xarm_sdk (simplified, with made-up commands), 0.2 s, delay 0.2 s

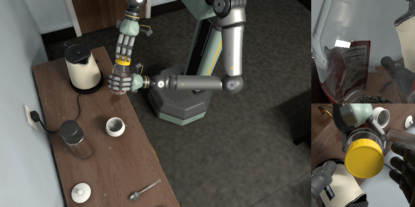R 545 204 272, 41 41 -82, 43 70 57, 79, tips 0 -49 145, 23 47 147, 0 48 147, -23 47 147. L 638 250 184, 93 -24 27, -8 -87 -49, 25, tips 0 35 143, 23 -9 144, 0 -7 145, -23 -11 144. Camera 749 860 1009, -26 -44 -86, -90 42 5
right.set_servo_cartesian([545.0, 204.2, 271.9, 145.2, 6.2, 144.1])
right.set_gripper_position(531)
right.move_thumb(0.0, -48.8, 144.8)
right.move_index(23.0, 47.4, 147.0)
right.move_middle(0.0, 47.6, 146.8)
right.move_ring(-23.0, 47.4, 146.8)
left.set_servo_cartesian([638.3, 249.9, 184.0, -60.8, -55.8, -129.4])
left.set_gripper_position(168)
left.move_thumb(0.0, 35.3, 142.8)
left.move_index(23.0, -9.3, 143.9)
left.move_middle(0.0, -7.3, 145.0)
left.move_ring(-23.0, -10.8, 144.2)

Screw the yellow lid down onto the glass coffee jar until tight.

right.set_servo_cartesian([510.7, 159.6, 301.3, 145.3, 6.1, 144.2])
right.set_gripper_position(587)
right.move_thumb(0.0, -54.4, 144.8)
right.move_index(23.0, 52.0, 147.0)
right.move_middle(0.0, 53.0, 146.8)
right.move_ring(-23.0, 52.1, 146.8)
left.set_servo_cartesian([648.1, 278.5, 182.9, -59.7, -58.4, -127.5])
left.set_gripper_position(66)
left.move_thumb(0.0, 18.6, 140.1)
left.move_index(23.0, -2.1, 142.5)
left.move_middle(0.0, 4.8, 140.6)
left.move_ring(-23.0, 3.6, 138.9)
